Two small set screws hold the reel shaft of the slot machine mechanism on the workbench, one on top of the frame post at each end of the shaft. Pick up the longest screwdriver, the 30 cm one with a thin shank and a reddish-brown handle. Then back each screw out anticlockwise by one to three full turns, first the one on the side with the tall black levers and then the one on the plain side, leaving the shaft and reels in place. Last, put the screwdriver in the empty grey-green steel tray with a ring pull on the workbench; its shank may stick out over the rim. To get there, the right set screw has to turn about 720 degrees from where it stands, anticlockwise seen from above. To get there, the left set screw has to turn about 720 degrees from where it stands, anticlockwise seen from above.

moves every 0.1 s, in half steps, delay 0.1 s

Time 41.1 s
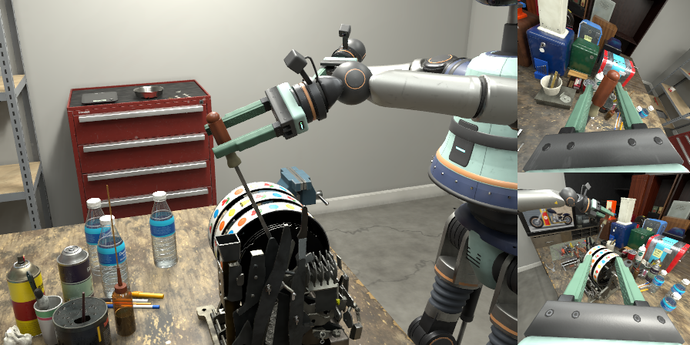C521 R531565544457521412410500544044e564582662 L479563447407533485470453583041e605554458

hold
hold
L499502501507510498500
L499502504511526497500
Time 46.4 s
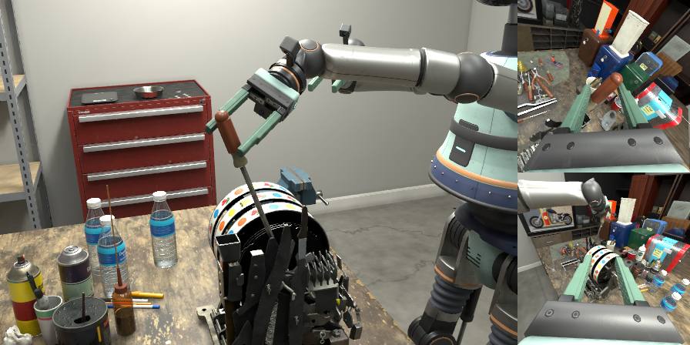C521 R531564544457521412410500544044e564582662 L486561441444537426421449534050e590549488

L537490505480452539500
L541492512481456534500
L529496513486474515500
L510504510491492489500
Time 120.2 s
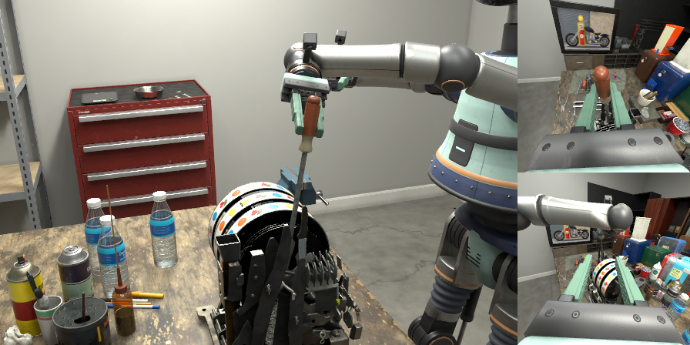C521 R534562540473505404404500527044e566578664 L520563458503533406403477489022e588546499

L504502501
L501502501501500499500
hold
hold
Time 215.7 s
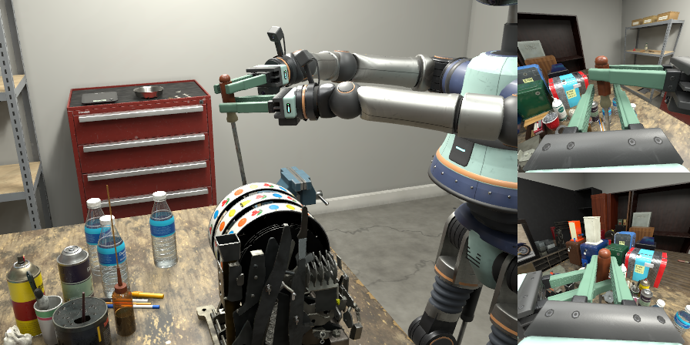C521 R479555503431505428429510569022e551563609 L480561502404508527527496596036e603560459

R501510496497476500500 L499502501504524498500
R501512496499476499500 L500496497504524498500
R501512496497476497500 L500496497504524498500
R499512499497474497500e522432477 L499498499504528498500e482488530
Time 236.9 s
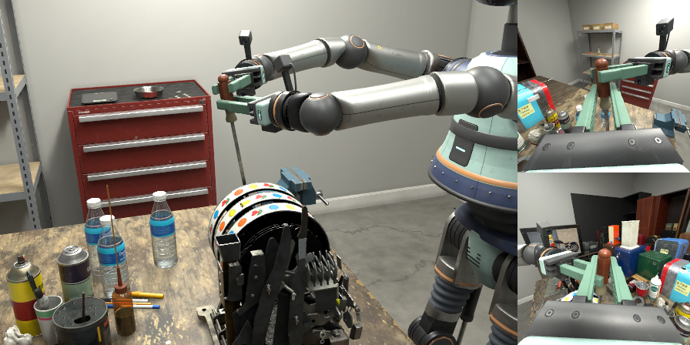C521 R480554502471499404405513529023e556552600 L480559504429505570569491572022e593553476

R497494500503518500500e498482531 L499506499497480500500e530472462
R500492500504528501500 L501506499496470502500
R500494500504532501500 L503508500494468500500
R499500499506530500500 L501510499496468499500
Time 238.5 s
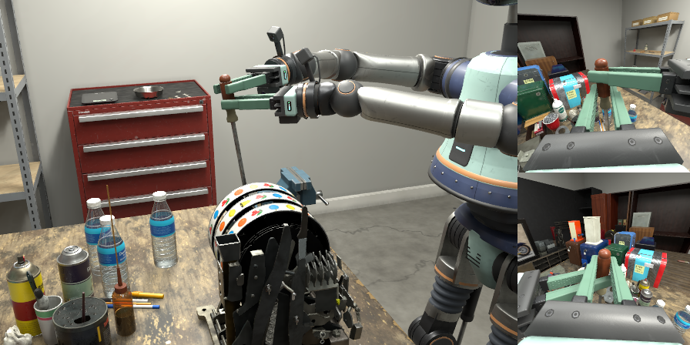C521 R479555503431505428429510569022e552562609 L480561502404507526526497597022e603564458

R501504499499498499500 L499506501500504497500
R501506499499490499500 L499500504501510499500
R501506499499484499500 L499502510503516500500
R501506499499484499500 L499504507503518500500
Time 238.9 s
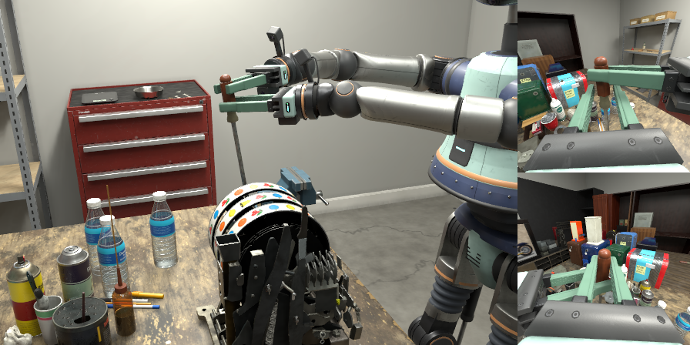C521 R479555503433505426427510567022e552562610 L480561503405508529529496596035e603561459

R503510497499482499500 L498500496504516498500
R501510499499482499500 L498494490504516498500
R501512499499484499500 L500496494501516499500
R500512497499484499500 L499502499501518499500
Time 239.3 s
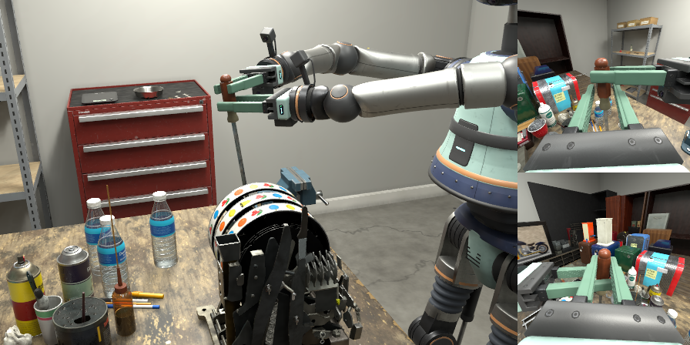C521 R479555502443503418418511557022e552557611 L480560503409506542542494591035e603545466

R499512499499478499500 L499502501504524498500e481508520
R497510500499470499500 L499500504504532498500
R499510499499466499500 L499502504504534498500e460548525
R501510499499470499500 L499502504504532498465
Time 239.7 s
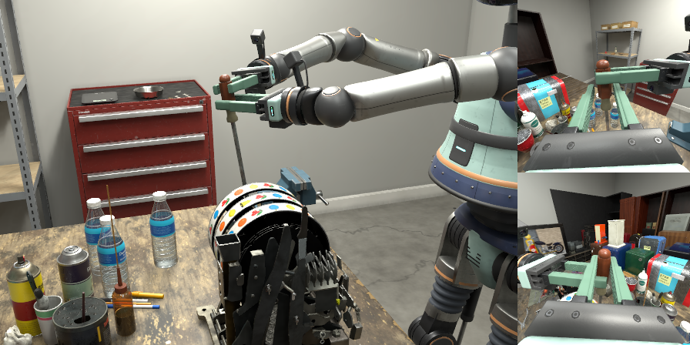C521 R479554502458500409410513542022e555548606 L480559504419506558557493582035e599545471

R504510498500482500500 L501504501504520498500
hold
hold
hold
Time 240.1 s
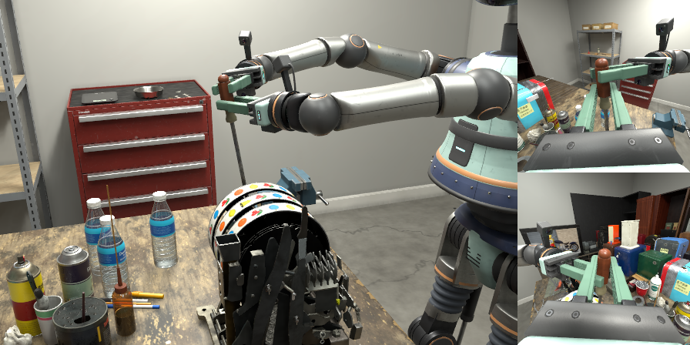C521 R480554503471499404405514529022e556552600 L480560505429505570570491571022e593554476

hold
R501510499503498500513
R501508499e497508503 L497500497
R497500500500504500500e496502510 L499502499500496500500e507498487
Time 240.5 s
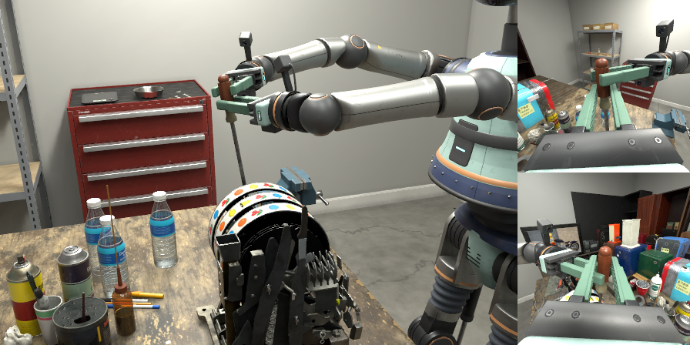C521 R480556502472500404405513528031e556552600 L480559504429505570569490572022e593553476

R496496502501516499500e498484528 L500504500497484500500e527478465
R497494500503528500500 L500506497496472502500
R500492500504532501500 L503506497496466502500
R500500500506532500500 L501508499494466500500
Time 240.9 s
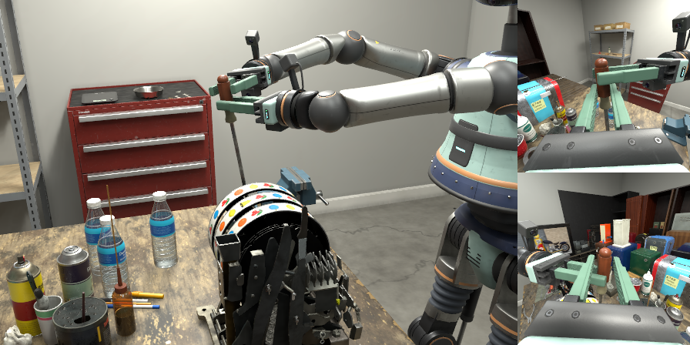C521 R479555502458501409410513541035e555550606 L480560503419505558558493581022e598550470

R499502499506530500500 L500510497496468499500
R496502502506528500500e483556512 L499510499496470499500
R494500503506528500500 L499510499496472499500
R494498503503528500500 L500508497496472499500
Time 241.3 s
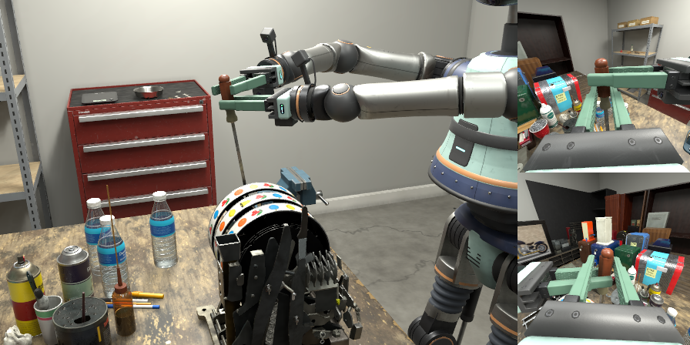C521 R479555502439504421421511561035e552557611 L480560503407507537537496593022e603551462

R496500502501520499500 L500506492499480499500
L500506492
R499500501
hold
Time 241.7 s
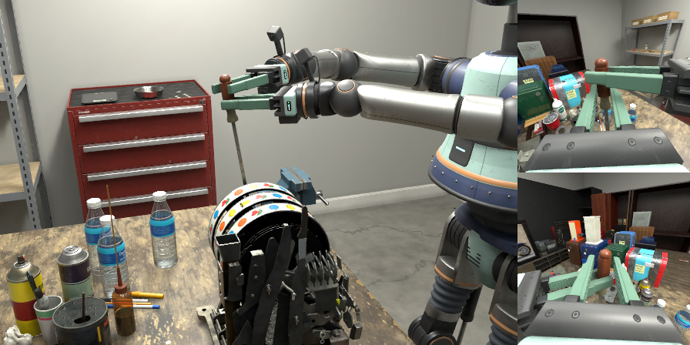C521 R479555503431506428429511569035e552562609 L480561502404507526526497596022e603562459

hold
hold
R500500500500500500465
hold
hold
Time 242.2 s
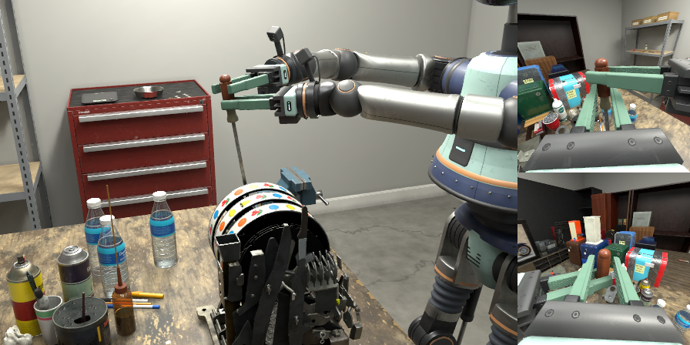C521 R479555503431506428429511569030e552562609 L480561502404507526526497596022e603562459

hold
L499506499501500499513
R501502499 L499504499
R501506499500496500500 L499506501500504497500
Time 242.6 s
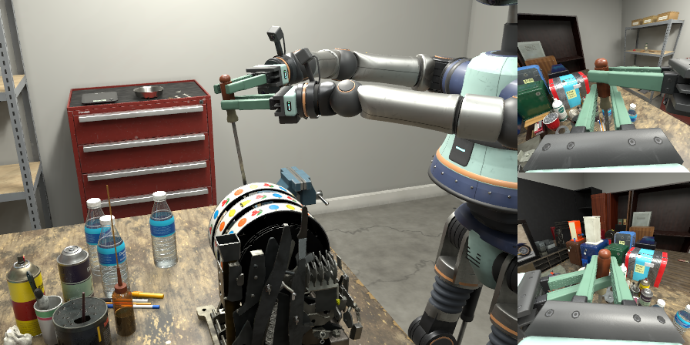C521 R479555503431506428429511569022e552562609 L480561502404508526526497596022e603562459

R501506499499488501500 L499500504501512499500
R500508497497482500500 L497500509503520500500
R500510497499480499500 L497500500504520498500
R500510497499478499500 L498498496504520498500
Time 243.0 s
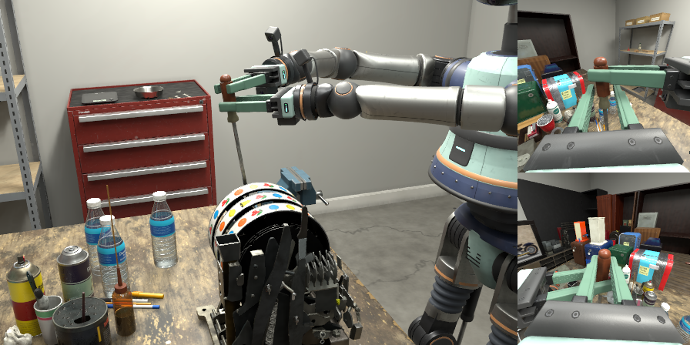C521 R479555503436504423424511564022e552561611 L480561503406508534534496594035e603555460

R503512497497478500500 L500496494503520500500
R500512497497478500500 L499498499503522500500
R499510499497474500500e516460471 L499498501504528498500e475504526
R499510499497470500500e510488466 L499500504506534497500
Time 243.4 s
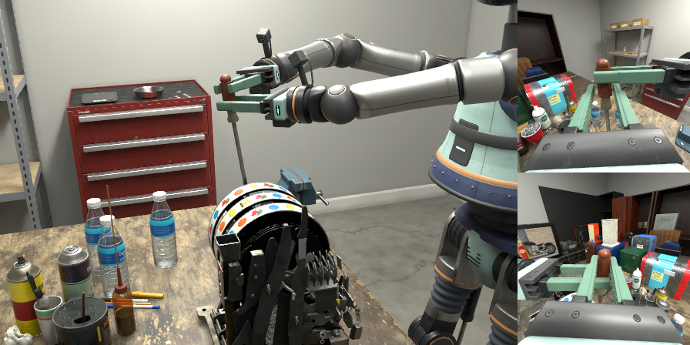C521 R480554502450501414414513550022e554551610 L480559503413506549548494587035e602544467

R500510497499466499500e504518457 L497502506506536497500e457552534
R501510499500472500500 L500500506504528498465
R503510500501486501500 L501504499503514500500
R504510498
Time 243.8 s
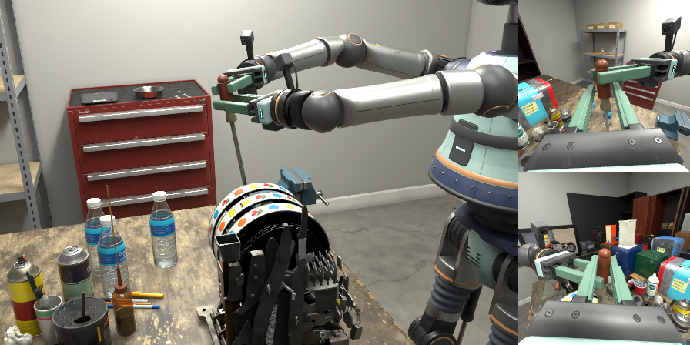C521 R479554502469499405406514530022e555552602 L480559504427506568567491573033e594553474

hold
R501510499503498500500
hold
R501510499503498500513
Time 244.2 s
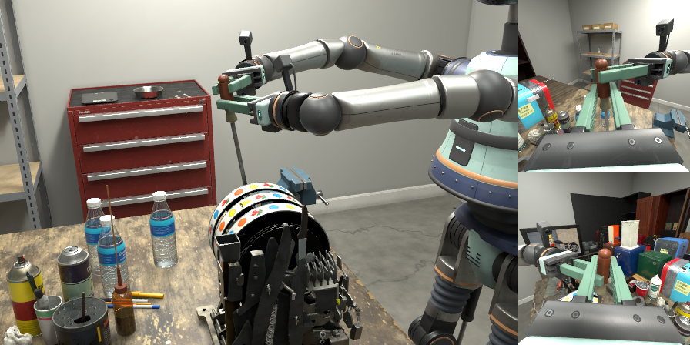C521 R480554502471498404405514529022e555553601 L480559504429505570569491572022e593554475

R501508499 L499502499
R499502499503506500500 L499504499500492500500
R497494500503520500500 L499506499496480502500
R499494501504530501500 L501508499494470500500
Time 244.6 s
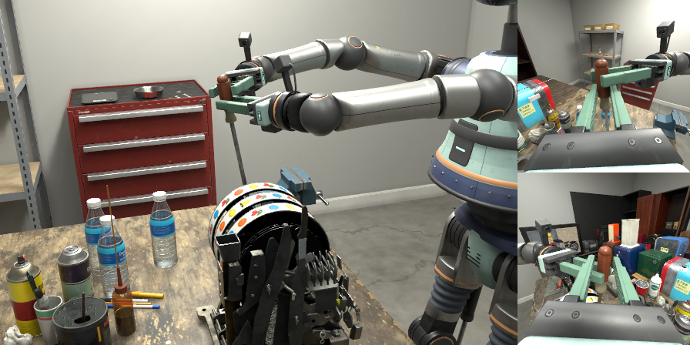C521 R479555502470500405406514530035e555552602 L480559504427505568567490573022e594553474

R500498500506532500500 L503510497494466500500
R499502499506530500500 L501512496494468500500
R499504499506526500500 L500512497496472499500
R497502500504524498500 L499512499494476497500
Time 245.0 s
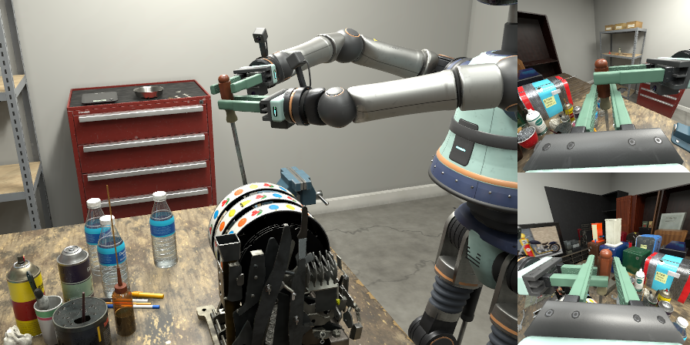C521 R480554502449502414415512551035e554551610 L480559503413505549548494587022e602547465

R494500503503524500500 L499512501496476499500
R494498503503524500500 L501512501496476499500
R496498502503520500465 L501510496497478497500e492584485
R497500500500512500500 L500508492500486497500
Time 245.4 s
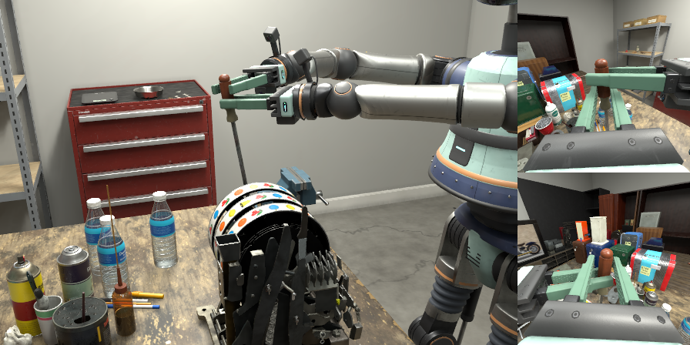C521 R479555503435505424425511565035e551562610 L480560503405507532532497595022e603558459

hold
hold
hold
hold
L499508499499500499513
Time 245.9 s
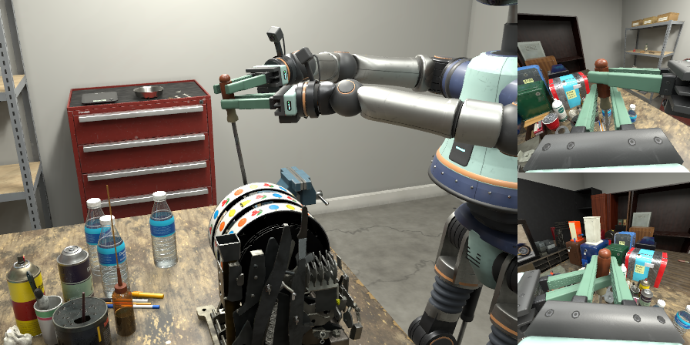C521 R479555503431505428429511569022e551564609 L480560502404507526526497596022e602564459

R501502499
R501504499500498500500 L499506501500502497500
R500506500500494500500 L499500504501508499500
R500506500499488499500 L499500507501514499500
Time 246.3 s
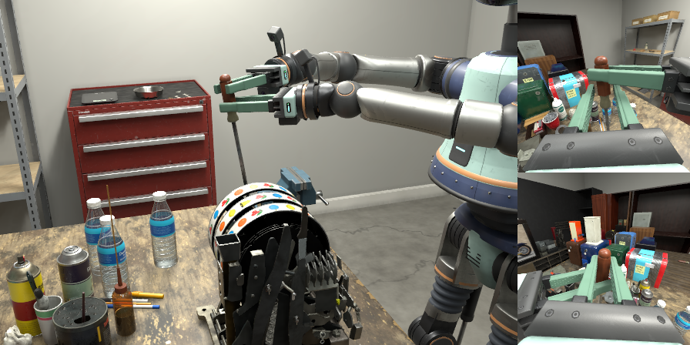C521 R479555503431505428428510569022e551564609 L480561502404508527526497596035e602564459

R500508500499484499500 L499506510503518497500
R501508499499482499500 L499502499503516500500
R501510499499484499500 L498496490503514500500
R500510497500484500500 L500498492503514497500
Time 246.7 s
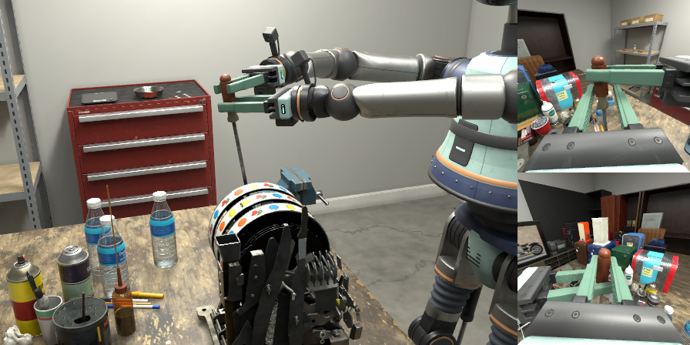C521 R479555503439504420421512560022e552561611 L480561504408507538538495593035e603550463

R501512496500484500500 L500498497501516499500
R499512499499484499500 L499502499503518500500
R497512500499478499500e518456473 L499502501504524498500e479516516
R497510500499470499500e512484464 L499502504504532498500
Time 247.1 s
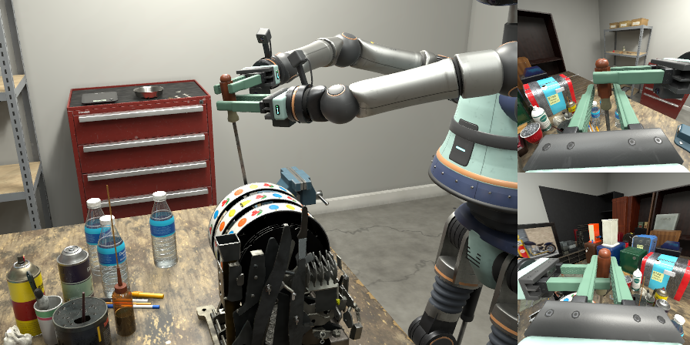C521 R480554502449501414415512550022e554551610 L480559503413506549549494587035e601542469

R500508500497466500500e503516459 L496500504506534500500e458554529
R503510500500472500500e497530462 L499500504504530498465
R503510500501484501500 L501502501503516497500
hold
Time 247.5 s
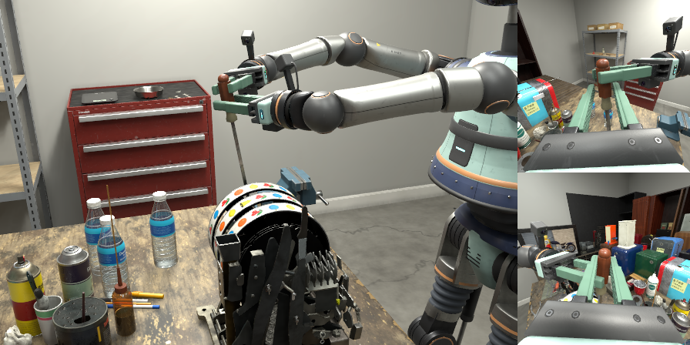C521 R479554502469499405406514531022e555552602 L480559504427505568567491573030e594552475

hold
R501510499503500500513 L498500496
R501508499 L497502497
R497500500501504501500 L497504497499494501500e511496483
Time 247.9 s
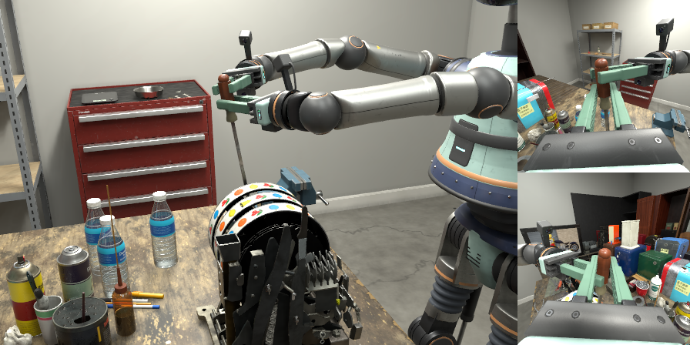C521 R480555502471499404405514529026e555553601 L480559504429505570569490572022e593553476

R496494502501518501500 L499506499497480503500e529478458
R497494500503530500500 L501508496494470503500
R500496500506532500500 L503510497493466502500
R499502499506530500500 L501512496494466500500
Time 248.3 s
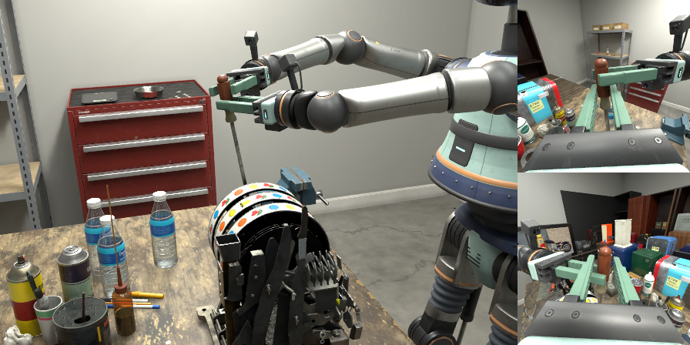C521 R479555502460500408409513540035e555549606 L480559504420505560559492580022e598549469

R497504497506528500500 L500512497494470497500
R497504500506526500500 L499512499494472497500
R495498506504526498500 L500512500496474499500
R493498504503526500465 L503510500496474499500
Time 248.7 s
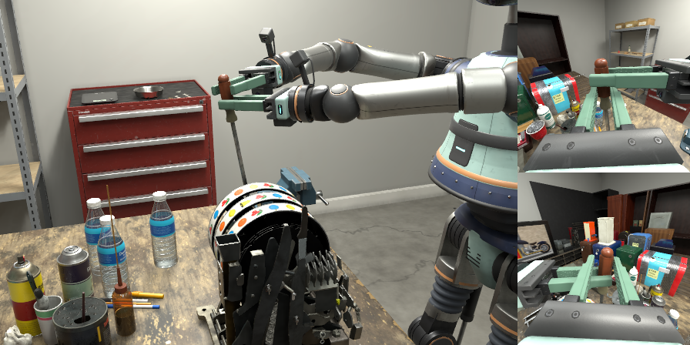C521 R480555502442504419420511558035e552558611 L480560503408506539539495592022e603550462

R496498502501520501500 L501508493496480499500
R497500500500510500500 L500508492499490499500
L500508494
L500508497499498499513
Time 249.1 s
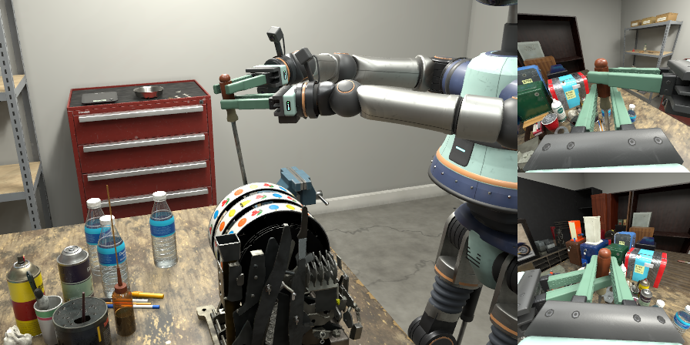C521 R479555503431506428429510570022e551565609 L480560503404507527527497596022e603562459

R501500499
R501502499 L499502499
R501504499499494499500 L500498503500506500500
R501504499499488499500 L502500507501514499500
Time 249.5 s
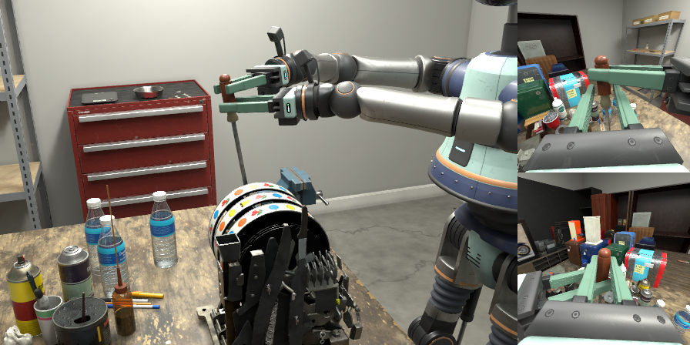C521 R479555503431505428429510570022e551565609 L480561502404508526526497597035e603563459

R501506499499484499500 L500504508503520497500
R503508497499480499500 L497500500504518498500
R501508499499480499500 L498496493503516500500
R503512497499482499500 L500496494503518500500
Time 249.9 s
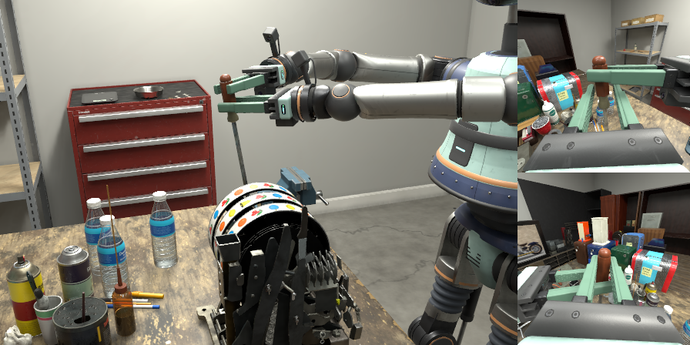C521 R479555502439504421421511561022e551562611 L480561504408507537537495593035e603551462

R501512499499482499500 L500498497501520499500
R497512500499478499500e523434472 L499500501503524497500
R494510503497474497500 L499500504504530498500e472518526
R499508499499468499500 L497500506506534500500
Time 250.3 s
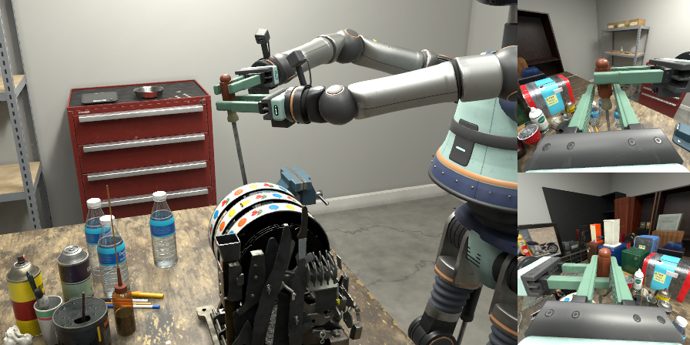C521 R480555502452501412413513548022e555549609 L480559503415506552551493586035e601544469

R503508497500468500500 L499502504507532498465
R506508497501478501500 L503502503504522498500
hold
hold
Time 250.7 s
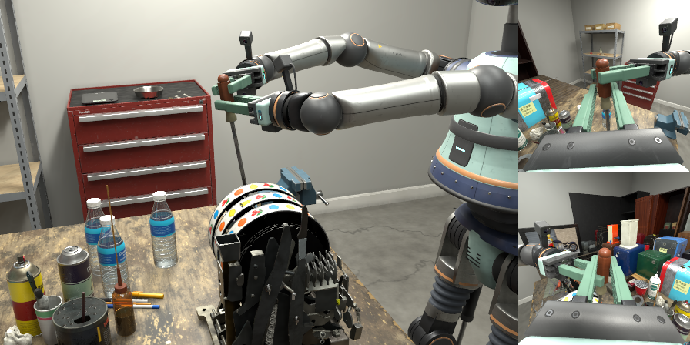C521 R480554502471499404405514529022e556551600 L480559505428505569569490572023e593553476

R501508499503500500513e497504506
Re496506507 L497500497e501506493
R499506501 L497504497500498500500e507506490
R499504499503512500500 L498504496499486501500e525484468
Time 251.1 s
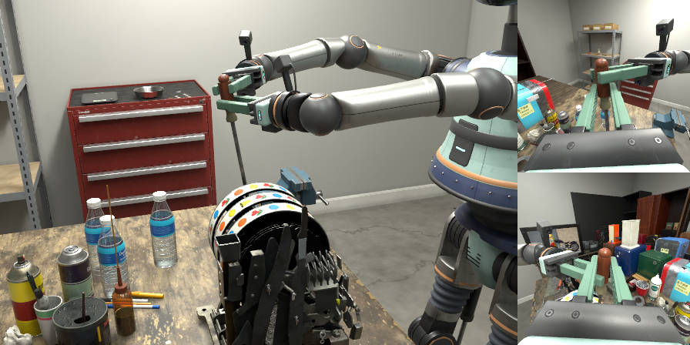C521 R480554502471499404405513529022e555552601 L480559505429505570569490572022e593554475

R496502499504526498500 L497506494496472502500
R499496501506532500500 L500508497493466502500
R500498500506534500500 L503510497493466499500
R499500499506532500500 L500510497493466499500
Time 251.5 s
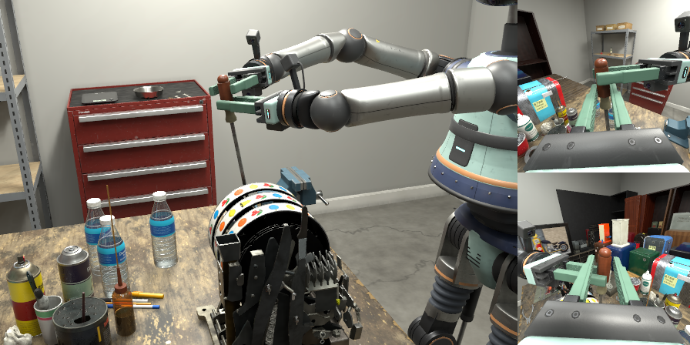C521 R479555502457501410411513543035e555549607 L480560503418505556556493583022e600549468

R497504500506530500500e479568519 L499510499493466499500
R493500504506532500500 L500510500494468500500
R493496504503530500500 L503508497496472499500
R496498502503518500500 L503508491499482499500
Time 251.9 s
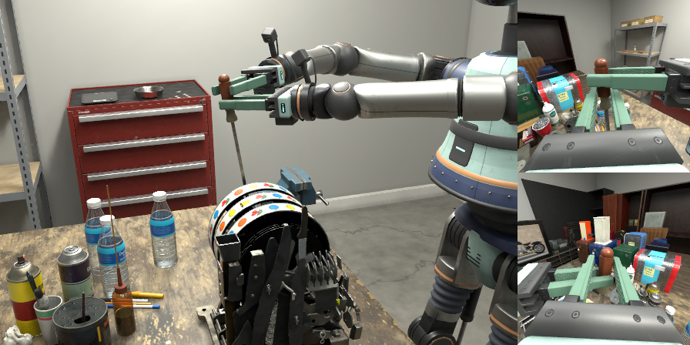C521 R479555503437505422423511563035e552560611 L480560503406507534534496594022e603555460

R497500500500508500500 L500508494
L500508497499498499500
hold
hold
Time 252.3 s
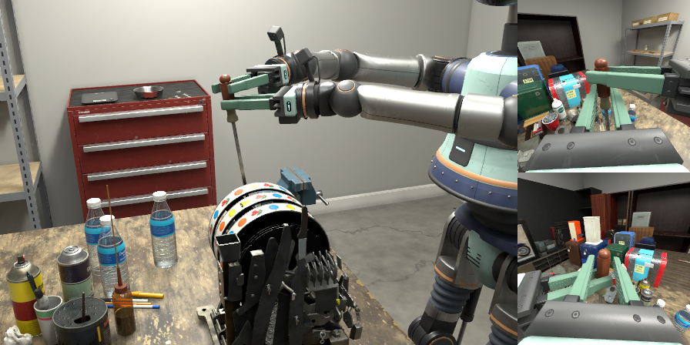C521 R479555503430505428429511570035e552562609 L480561502404507526526497596022e603561459

R499504499500500500497
R497508497500500500465
hold
hold
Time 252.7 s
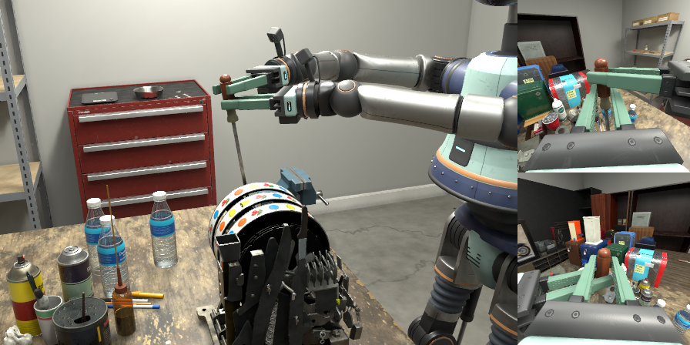C521 R479555503431505428429511570023e552563609 L480561502404507526526497597022e603562459

hold
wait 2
R499504499 L499504499
R499506499 L499502499499500499522
hold
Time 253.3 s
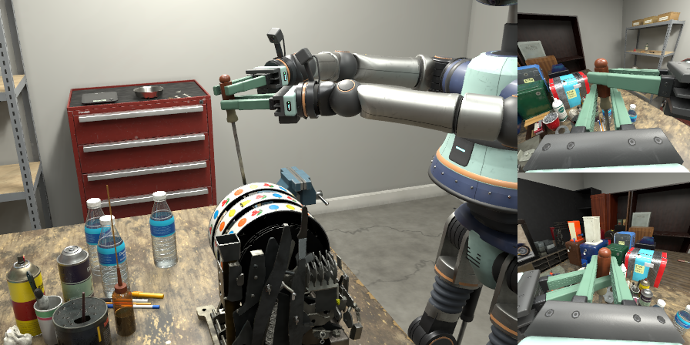C521 R478555503430505429429511570022e552563609 L480561502404508526526497597022e603561459

R501506499
hold
R501506499501498499500 L503498500500500500504
R500506497500490500500 L522498494
